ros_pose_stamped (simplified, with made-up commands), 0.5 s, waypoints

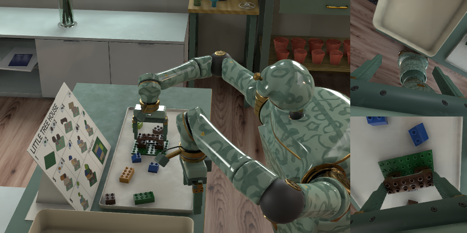R 484 -446 846, 0 0 -100, 96 -28 0, 94. L 462 164 1059, 0 0 -100, 0 -100 0, 110. Base. Camera 720 1307 2002, -16 -84 -52, -98 18 1
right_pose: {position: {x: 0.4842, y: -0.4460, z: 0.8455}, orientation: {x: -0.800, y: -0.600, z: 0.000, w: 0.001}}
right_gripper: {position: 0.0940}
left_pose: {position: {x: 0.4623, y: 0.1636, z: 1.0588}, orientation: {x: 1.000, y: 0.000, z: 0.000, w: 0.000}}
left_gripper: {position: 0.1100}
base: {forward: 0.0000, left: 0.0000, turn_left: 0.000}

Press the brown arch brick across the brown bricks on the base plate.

right_pose: {position: {x: 0.4843, y: -0.4479, z: 0.8425}, orientation: {x: -0.800, y: -0.600, z: 0.000, w: 0.001}}
right_gripper: {position: 0.0841}
base: {forward: -0.0001, left: 0.0001, turn_left: 0.000}
